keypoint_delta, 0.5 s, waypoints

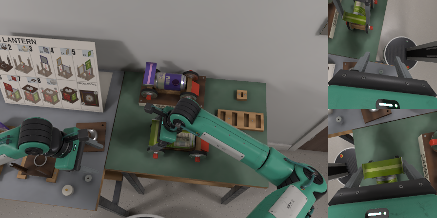R -67 939 341, -46 89 4, 12 2 99, 99. L -236 817 220, 48 88 -4, -9 1 -100, 66. Camera 1046, -4 91 42, 100 4 0

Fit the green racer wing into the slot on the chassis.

R495503502500499508498500488 L500500500
